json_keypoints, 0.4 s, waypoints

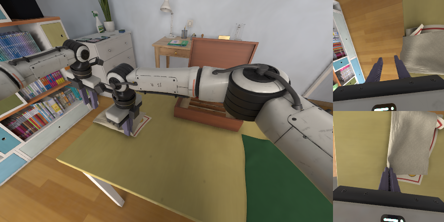R 486 159 19, 8 16 -98, 90 -43 0, 3. L 637 372 47, 9 24 -97, -33 -91 -25, 40. Base. Head 0 42. Camera 154 0 432, 74 0 -67, 0 -100 0
{"right": {"points": [476.8, 140.4, 136.8, 475.8, 164.3, 18.6, 496.3, 154.6, 18.7]}, "left": {"points": [626.4, 343.3, 162.6, 626.8, 344.5, 38.9, 646.7, 399.4, 54.2]}, "base": [0.0, 0.0, 0.000], "head": [-0.001, 0.731]}

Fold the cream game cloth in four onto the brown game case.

{"right": {"points": [473.8, 137.4, 137.8, 474.0, 160.7, 19.6, 492.1, 152.2, 19.7]}, "left": {"points": [625.3, 341.2, 170.6, 625.7, 342.5, 46.9, 645.6, 397.4, 62.2]}, "base": [0.0, -0.1, 0.000]}
